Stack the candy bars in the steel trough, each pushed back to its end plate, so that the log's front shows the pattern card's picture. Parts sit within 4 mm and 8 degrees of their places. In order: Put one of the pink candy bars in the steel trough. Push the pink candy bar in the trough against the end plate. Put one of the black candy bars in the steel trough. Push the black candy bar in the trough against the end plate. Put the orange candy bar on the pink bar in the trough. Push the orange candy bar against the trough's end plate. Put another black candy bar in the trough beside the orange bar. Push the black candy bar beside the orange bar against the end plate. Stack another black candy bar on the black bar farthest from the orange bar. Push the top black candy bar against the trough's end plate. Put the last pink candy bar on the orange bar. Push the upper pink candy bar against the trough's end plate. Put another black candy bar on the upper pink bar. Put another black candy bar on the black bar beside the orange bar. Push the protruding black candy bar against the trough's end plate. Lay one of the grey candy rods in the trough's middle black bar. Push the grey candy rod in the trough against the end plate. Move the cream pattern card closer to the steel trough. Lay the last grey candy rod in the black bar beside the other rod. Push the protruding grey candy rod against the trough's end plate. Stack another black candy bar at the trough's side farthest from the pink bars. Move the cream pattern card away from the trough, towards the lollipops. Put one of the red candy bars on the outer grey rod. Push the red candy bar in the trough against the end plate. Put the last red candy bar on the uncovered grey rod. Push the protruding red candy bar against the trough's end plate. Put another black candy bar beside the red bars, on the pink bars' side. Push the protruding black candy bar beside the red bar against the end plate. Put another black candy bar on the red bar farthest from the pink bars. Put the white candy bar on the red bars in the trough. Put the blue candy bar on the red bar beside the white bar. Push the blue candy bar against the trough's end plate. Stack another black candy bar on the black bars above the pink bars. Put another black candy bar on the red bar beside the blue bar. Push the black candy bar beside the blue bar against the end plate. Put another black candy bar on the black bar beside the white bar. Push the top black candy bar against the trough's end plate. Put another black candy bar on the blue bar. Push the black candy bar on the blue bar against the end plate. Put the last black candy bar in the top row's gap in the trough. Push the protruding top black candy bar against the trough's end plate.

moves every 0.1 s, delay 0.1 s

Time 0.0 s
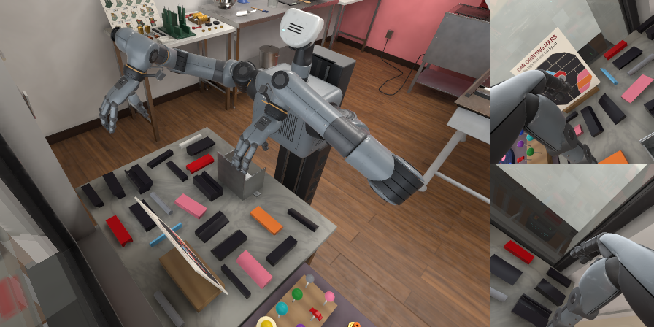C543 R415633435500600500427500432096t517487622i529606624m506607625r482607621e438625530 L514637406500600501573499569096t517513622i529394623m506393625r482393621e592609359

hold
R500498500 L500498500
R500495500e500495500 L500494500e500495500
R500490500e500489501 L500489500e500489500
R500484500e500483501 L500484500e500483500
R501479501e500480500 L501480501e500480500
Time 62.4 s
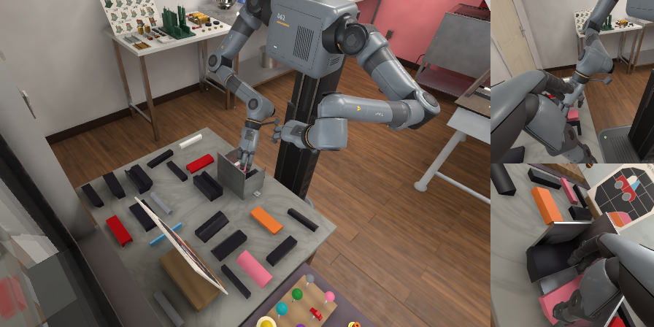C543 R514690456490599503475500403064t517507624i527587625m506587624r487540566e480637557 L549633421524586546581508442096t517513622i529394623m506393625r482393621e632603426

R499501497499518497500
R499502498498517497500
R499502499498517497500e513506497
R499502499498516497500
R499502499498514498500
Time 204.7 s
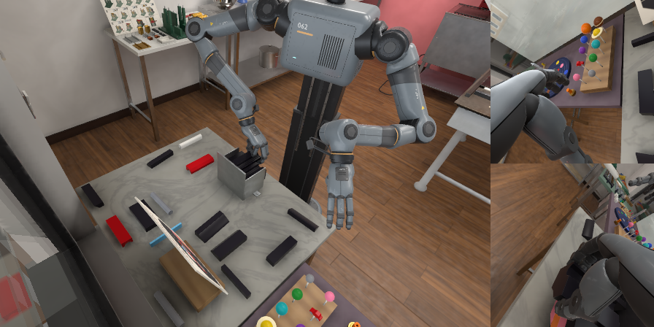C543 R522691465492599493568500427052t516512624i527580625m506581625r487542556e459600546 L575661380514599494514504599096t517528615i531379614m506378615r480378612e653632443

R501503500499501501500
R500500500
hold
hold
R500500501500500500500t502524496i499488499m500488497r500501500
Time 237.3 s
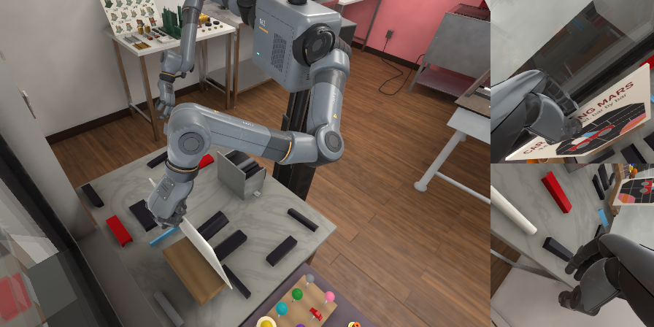C543 R419672507444582493545524414027t517525623i526569625m506569625r487540567e456569594 L471630346523595521569469566000t517462623i524448625m506447623r487458557e554608385

L497485513
L497491518
L497495521
L497497522
L497498522t505473488i499517492m500511495r500499500
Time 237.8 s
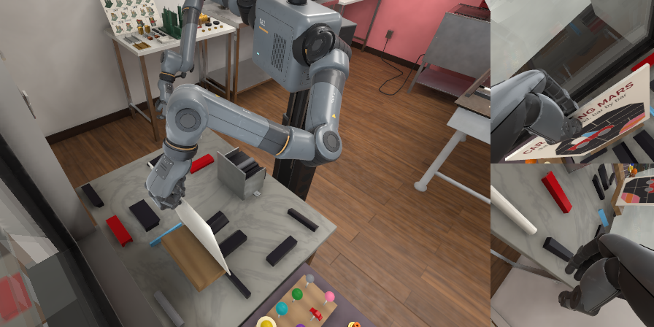C543 R418672507444582493545524414027t517525623i526569625m506569625r487540567e456569594 L469624355522595521569469566000t517462623i524448625m506447623r487458557e553608386

L496499522
L496499522
L496498522e501499499
L496498522e504494496
L497498522e505491495
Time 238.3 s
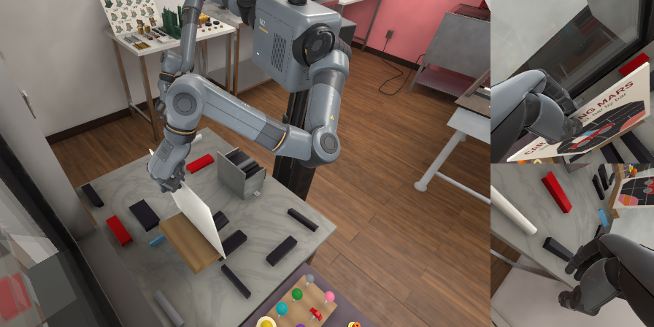C543 R418672507444582493545524414027t517525623i526569625m506569625r487540567e456569594 L467624367523595521569469566000t517463623i524448625m506448624r486457557e553611387

L497498522e504490494
L496498521e503490494
L496498521e502490495
L496498522e499494498
L496499522e498495498
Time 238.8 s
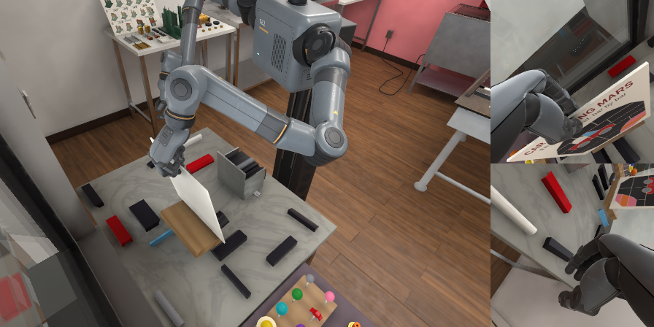C543 R418672507444582493545524414027t517525623i526569625m506569625r487540567e456569594 L465624379523595521569469566000t517463623i524448625m506448624r486457557e555606384

L496498522e498492497
L497498522e497494498
L497498522e496494498
L496498521e496491497
L496498521e494495499
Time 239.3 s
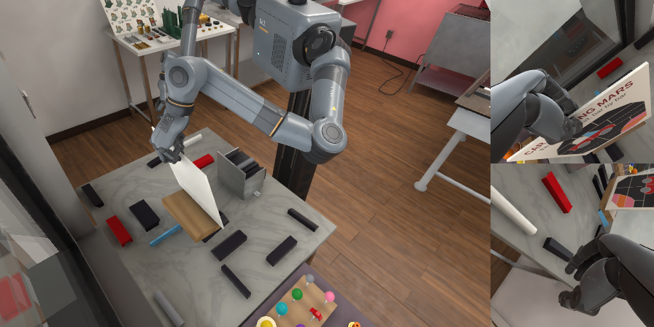C543 R419672507444582493545524414027t517525623i526569625m506569625r487540567e456569594 L463624391523595521569469566000t517463623i524448625m506448624r486457557e554602383

L497499522e492499501
L497499522e493495499
L496498522e493491498
L496498522e490494500
L496498522e491492499
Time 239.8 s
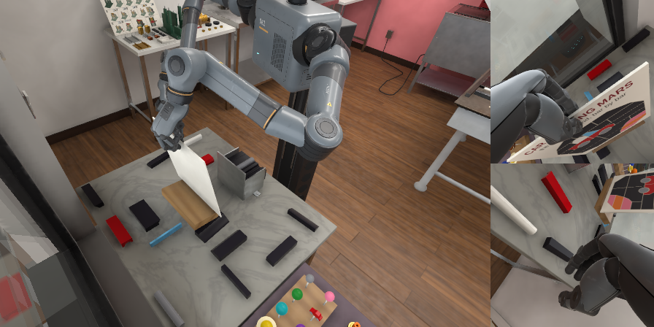C543 R418672507444582493545524414027t517525623i526569625m506569625r487540567e456569594 L460624403523595521569469566000t517463623i524448625m506448624r486457557e550599382

L497498521e491491499
L497498521e489494501
L496498522e488493501
L496499522e489490500
L497500521e490494501
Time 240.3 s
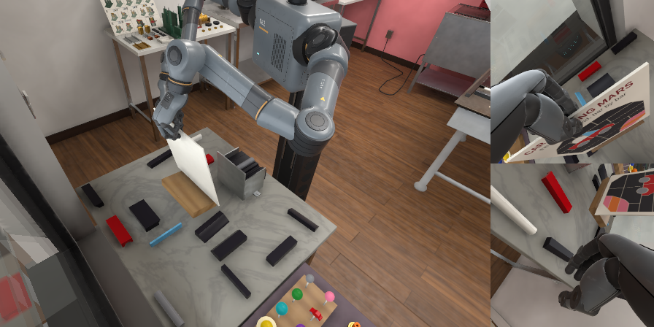C543 R419672507444582493545524414027t517525623i526569625m506569625r487540567e456569594 L458624415523595521569469566000t517463623i524448625m506448624r486457557e545596382

L498503517e491501503
L498505513e493503503
L499509507
L500512503
L500511501
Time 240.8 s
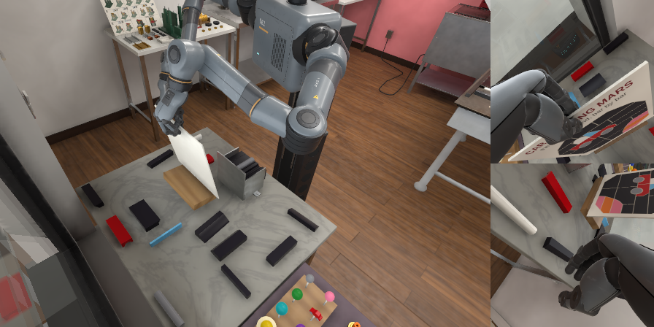C543 R418672507444582493545524414027t517525623i526569625m506569625r487540567e456569594 L457628422523595521569469566000t517463623i524448625m506448624r486457557e541595383

L500508500
L501504500
hold
hold
hold
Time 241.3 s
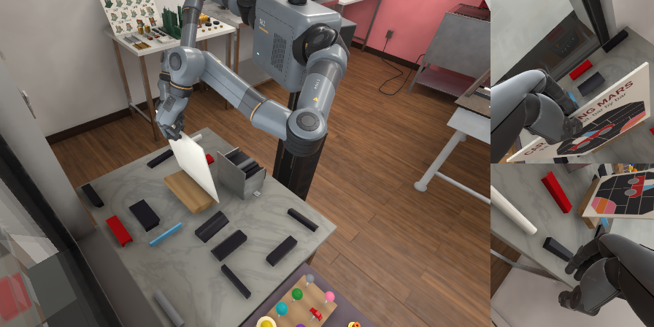C543 R418672507444582493545524414027t517525623i526569625m506569625r487540567e456569594 L457632422523595521569469566000t517463623i524448625m506448624r486457557e542597384

L500499500
hold
L500504500500499500500
L500508500
L500510500
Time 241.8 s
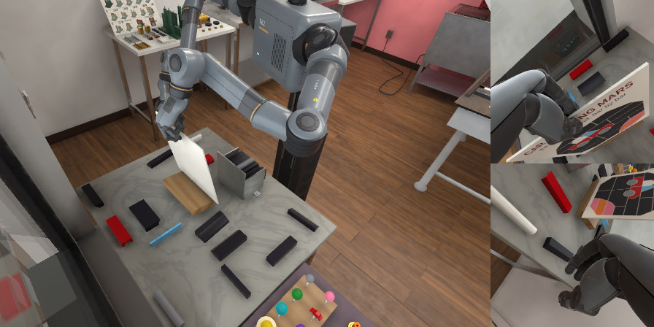C543 R418672507444582493545524414027t517525623i526569625m506569625r487540567e456569594 L457634422523595521568469566000t517463623i524448625m506448624r486457557e542598384

L500509500
L499506500
L498502498
L496501495
L494502493
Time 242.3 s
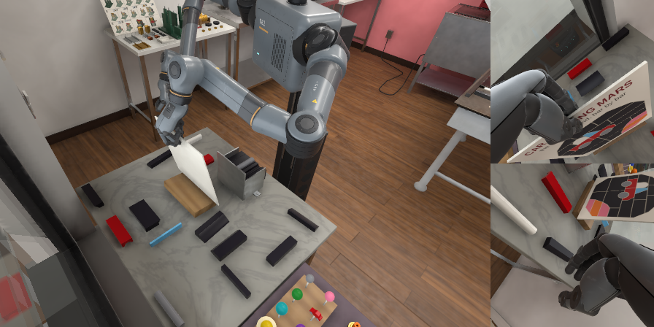C543 R419672507444582493545524414027t517525623i526569625m506569625r487540567e456569594 L456637421522595521568469566000t517463623i524448625m506448624r486457557e542599384

L493502492
L492502491
L492503492
L492502492
L493502494
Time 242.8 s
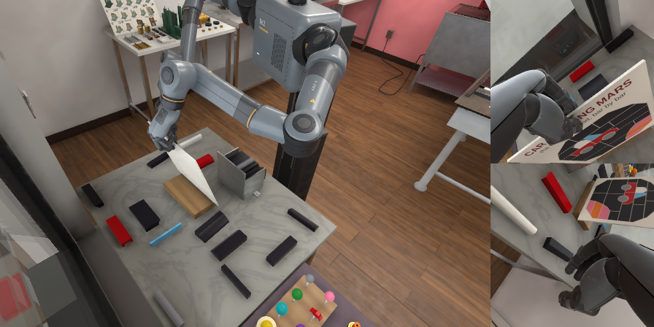C543 R419672507444582493545524414027t517525623i526569625m506569625r487540567e456569594 L451639417523595521568469566000t517463623i524448625m506448624r486457557e541599385

L495501496
L498500498
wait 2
Lt503486495i499509496m500505497
Lt501500500i500501500m500501500
Lt500501500i500499500m500499500
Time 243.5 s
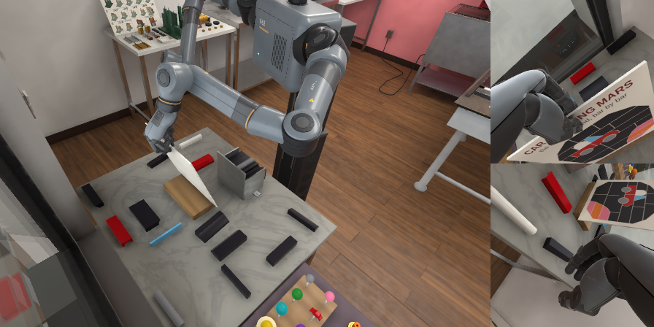C543 R419672507444582493545524414027t517525623i526569625m506569625r487540567e456569594 L450640415522595521568469566000t517463623i524448625m506448624r486457557e540599385

Lt500501500i500498500m500498500
Lt500501500i500497500m500497500
Lt500501500i500497500m500497500
Lt500508499i501489500m500490500r500501504
Lt500514499i502484500m500486500r500502506
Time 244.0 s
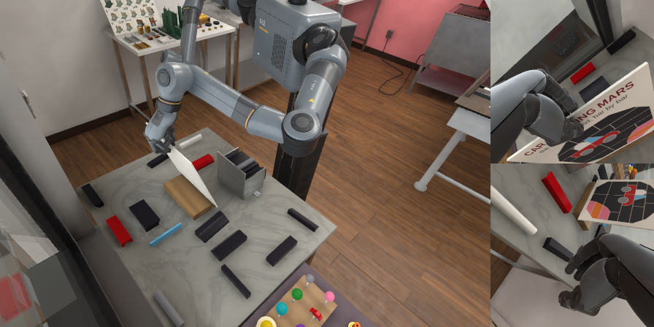C543 R419672507444582493545524414027t517525623i526569625m506569625r487540567e456569594 L450640415523595521568469566006t517467624i524445625m506444624r486457557e540599385

Lt500515499i501485500m500485500r500502507
Lt500507500r500501505
Lr500500504
Lt500498501
Lr500500502
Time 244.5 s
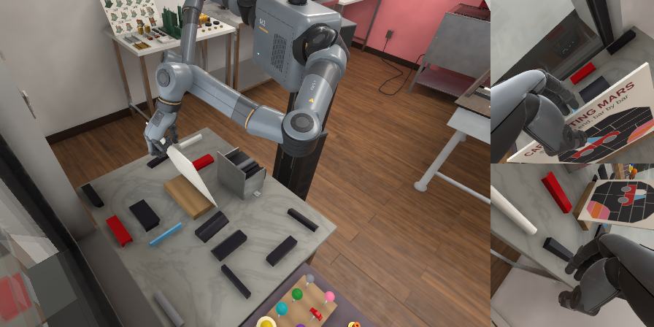C543 R419672507444582493545524414027t517525623i526569625m506569625r487540567e456569594 L450640415523595521568469566035t517480623i526428625m506428624r487459565e540599385

hold
hold
L498493498
L497484496
L495478496500500501500
L495476495
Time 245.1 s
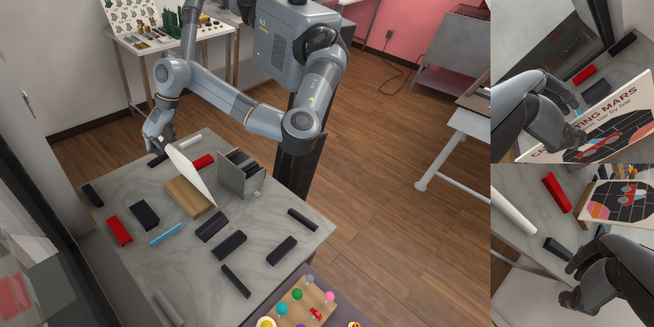C543 R419672507444582493545524414027t517525623i526569625m506569625r487540567e456569594 L449635414522595521568469566034t517479624i526428625m506428624r487460567e539598385

L495476495
L495478495
L497487497
hold
hold
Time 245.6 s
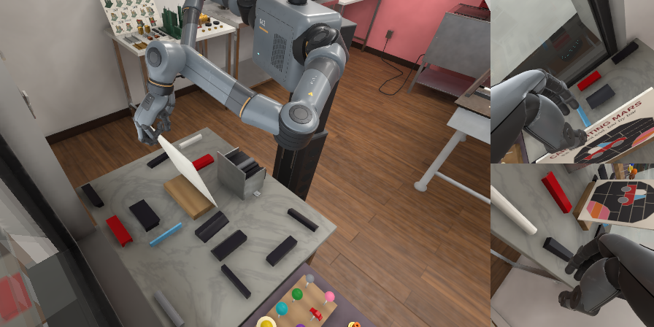C543 R419672507444582493545524414027t517525623i526569625m506569625r487540567e456569594 L446625412522595521568469566034t517479624i526428625m506428624r487460567e536594385

hold
L500504489
L499509478499500501500e508497496
L498514471497500501500
L497519467497500501500
L497524462497500501500
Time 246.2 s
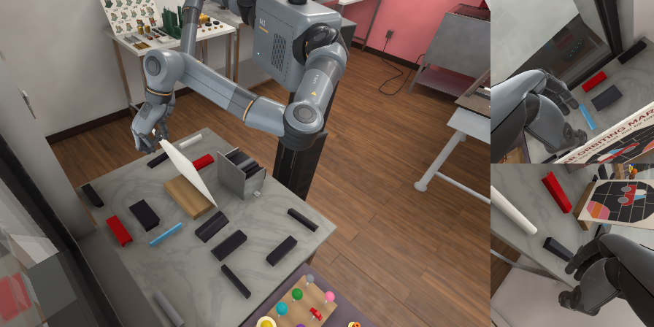C543 R419672507444582493545524414027t517525623i526569625m506569625r487540567e456569594 L446629404521596519569471567034t517479624i526428625m506428624r487460567e539593384

L497528459496500501500
L498530459496500501500
L500532459496500501500
L501533460496500502500
L501533461495500502500
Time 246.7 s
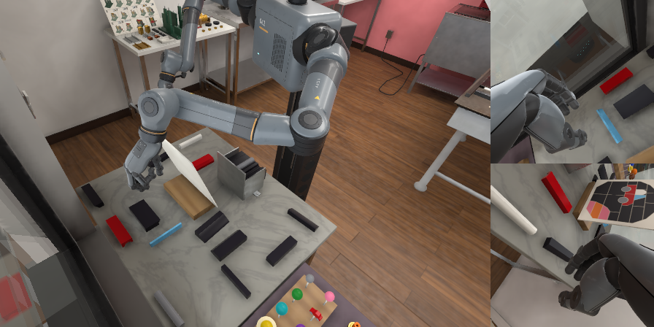C543 R419672507444582493545524414027t517525623i526569625m506569625r487540567e456569594 L444644382520597513569476568034t517479624i526428625m506428624r487460567e543596383

L502534461495500502500
L503535461495500502500e503507502
L504534462495500502500e501507502
L505535463495500502500e498509503
L506536464494500502500
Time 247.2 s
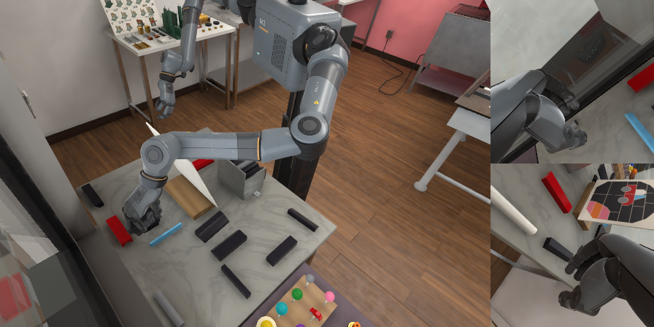C543 R419672507444582493545524414027t517525623i526569625m506569625r487540567e456569594 L446663360518598505570484570034t517479624i526428625m506428624r487460567e545601384

L507536464494500502500
L508537466493500502500
L508537467493500503500
L508536471493500503500
L507533476492500502500
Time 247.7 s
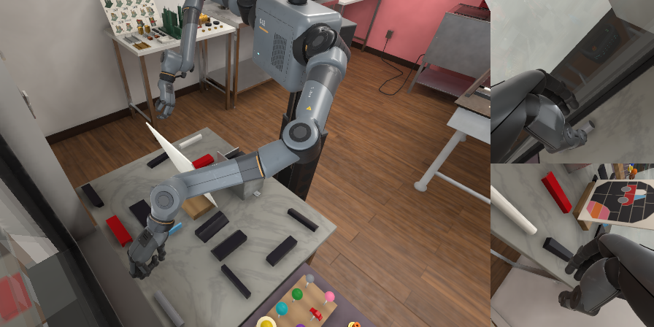C543 R419672507444582493545524414027t517525623i526569625m506569625r487540567e456569594 L450684340515599494570494571034t517479624i526428625m506428624r487460567e542608388

L504527484492500502500
L501520490493500502500
L500510496
hold
hold
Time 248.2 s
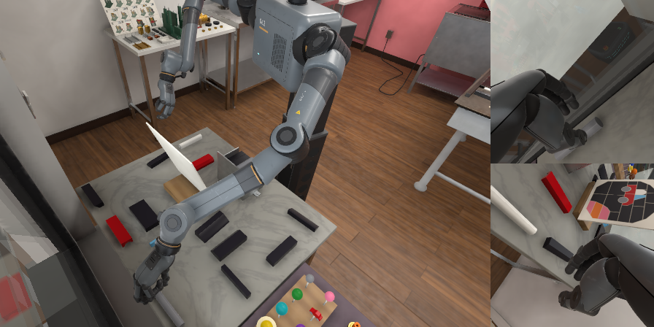C543 R419672507444582493545524414027t517525623i526569625m506569625r487540567e456569594 L452696331512598483570504571034t517479624i526428625m506428624r487460567e537614394

L501509500499500501500
L501518500
L501522500500500501500
L500520500t500496500i500503500m500502500
L500517500t500494500i500505500m500504500
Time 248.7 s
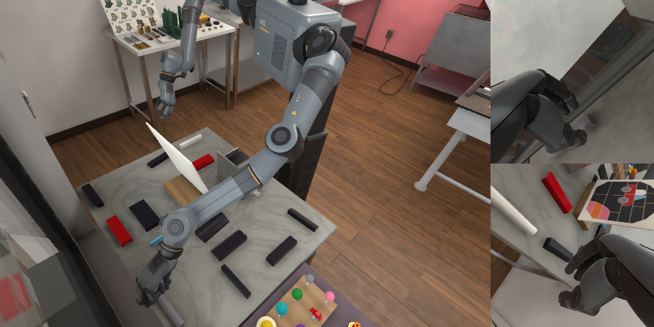C543 R419672507444582493545524414027t517525623i526569625m506569625r487540567e456569594 L452703331511598482570506571034t517479624i526428625m506428624r487460567e534617398

L499511500t500494500m500504500
L500504500t500495500i500505500m500504500
Lt500495500i500505500m500504500
Lt501495500i500505500m500504500
Lt501494500i499505500m500504500
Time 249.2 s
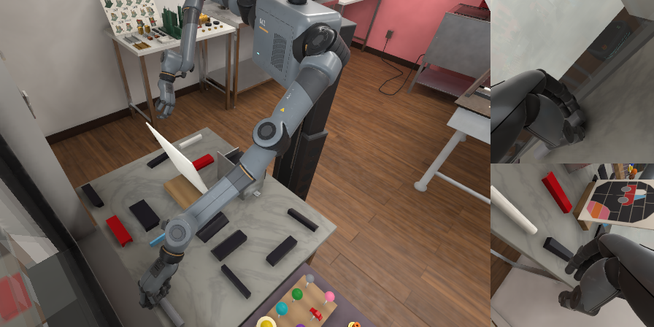C543 R419672507444582493545524414027t517525623i526569625m506569625r487540567e456569594 L452708331510598482570506571021t516472624i525435625m506433624r487460567e527619405

Lt501499499i500501499m500504500
Lm500505500
Lt501492498i500504499m500502499
L500501500t502480495i499510498m500506497r500500498
Lt503469489i499515496m500510495r500500497
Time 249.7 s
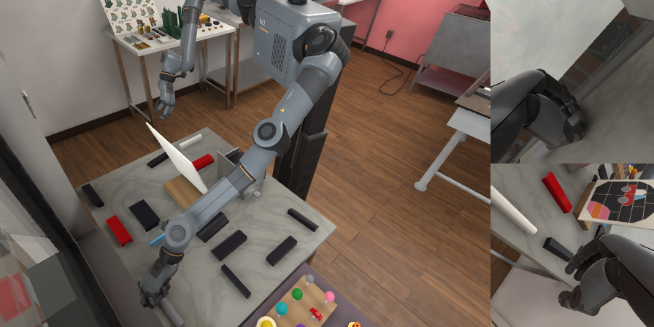C543 R419672507444582493545524414027t517525623i526569625m506569625r487540567e456569594 L452708331511598482570506571018t516472624i525437624m506438625r487460567e527619405

Lt504468487i499516494m500513494
Li499517494r500500497
Lt505470488r500500497
hold
L500498500r500500497
